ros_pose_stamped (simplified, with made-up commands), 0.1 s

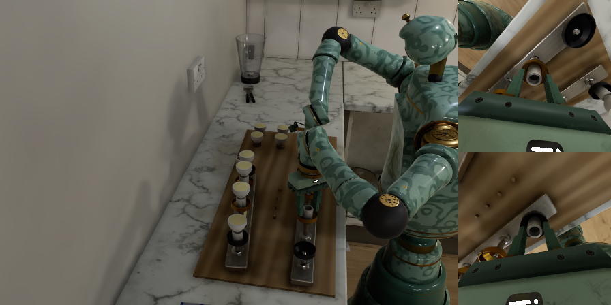R 376 40 1014, 0 0 -100, -40 -92 0, 34. L 376 270 1042, 0 0 -100, 81 59 0, 40. Base. Camera 373 1304 1821, 18 -84 -51, -98 -20 -1
right_pose: {position: {x: 0.3764, y: 0.0398, z: 1.0136}, orientation: {x: -0.979, y: 0.206, z: 0.002, w: 0.000}}
right_gripper: {position: 0.0335}
left_pose: {position: {x: 0.3756, y: 0.2696, z: 1.0419}, orientation: {x: 0.454, y: 0.891, z: 0.000, w: 0.000}}
left_gripper: {position: 0.0404}
base: {forward: 0.0000, left: 0.0000, turn_left: 0.000}

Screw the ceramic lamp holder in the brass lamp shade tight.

right_pose: {position: {x: 0.3766, y: 0.0390, z: 1.0163}, orientation: {x: -0.997, y: 0.072, z: 0.002, w: 0.000}}
right_gripper: {position: 0.0405}
left_pose: {position: {x: 0.3755, y: 0.2690, z: 1.0424}, orientation: {x: 0.326, y: 0.945, z: 0.000, w: 0.000}}
left_gripper: {position: 0.0402}
